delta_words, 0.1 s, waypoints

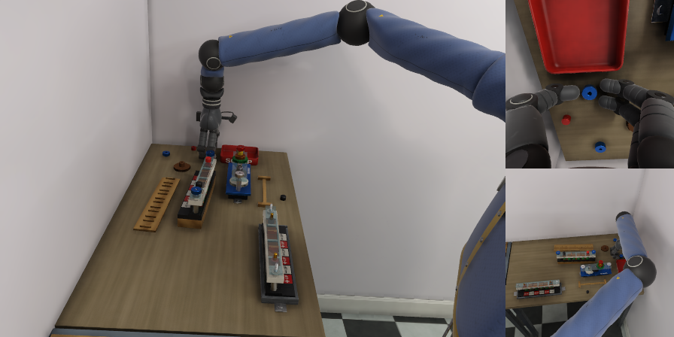R -101 603 1293, 1 100 0, -12 0 -99, 30, tips 0 -28 159, 15 25 160, -15 26 160. Base. Camera 611, 3 45 89, 100 -8 0

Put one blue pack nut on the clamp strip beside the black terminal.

R up 1 tipaway 0 close 2t500503500i500498500m500497500
